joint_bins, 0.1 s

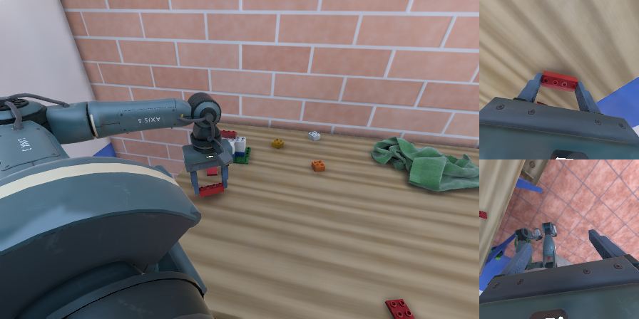R joints 130 68 -94 116 -60 113 -127, 330 -301 278, 0 0 -100, 0 -100 0, 110. L joints 88 103 -92 116 -91 86 -94, 294 489 44, 0 0 -100, -96 29 0, 63. Torso joints 299. Base. Head 54 34. Camera 81 71 445, 49 67 -57, 81 -59 0

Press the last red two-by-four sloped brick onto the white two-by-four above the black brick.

128 128 128 128 128 128 128 255 128 126 130 123 129 130 140 121 128 128 128 128 128 128
